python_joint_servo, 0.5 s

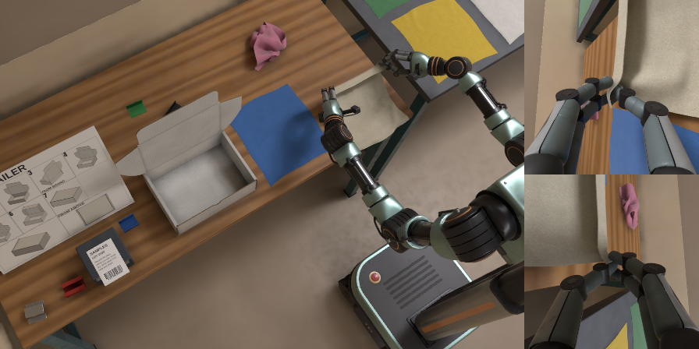R joints 14 1 83 44 -47 -32, 667 -123 905, 73 50 -46, 53 0 85, 0, tips 0 0 145, 12 4 147, -12 2 147. L joints 14 -2 82 41 -47 -32, 669 104 905, 73 -51 -46, -53 0 -85, 0, tips 0 7 146, 12 -6 147, -12 -4 147. Torso joints 761. Base. Camera 75 860 2476, 28 -25 -93, -55 -83 6
right.servo_j([0.242, 0.009, 1.445, 0.764, -0.829, -0.565])
right.gripper.move(0.000)
right.move_thumb(0.000, 0.000, 0.145)
right.move_index(0.012, 0.004, 0.147)
right.move_middle(-0.012, 0.002, 0.147)
left.servo_j([0.249, -0.040, 1.439, 0.709, -0.829, -0.562])
left.gripper.move(0.000)
left.move_thumb(0.000, 0.007, 0.146)
left.move_index(0.012, -0.006, 0.147)
left.move_middle(-0.012, -0.004, 0.147)
torso.move(0.761)
base.move(0.000, 0.000, 0.000)

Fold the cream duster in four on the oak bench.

right.servo_j([0.261, 0.004, 1.428, 0.740, -0.832, -0.547])
right.move_thumb(0.000, 0.020, 0.132)
right.move_index(0.012, -0.013, 0.138)
right.move_middle(-0.012, -0.015, 0.138)
left.servo_j([0.267, -0.040, 1.413, 0.711, -0.822, -0.567])
left.move_thumb(0.000, -0.015, 0.132)
left.move_index(0.012, 0.011, 0.138)
left.move_middle(-0.012, 0.015, 0.137)
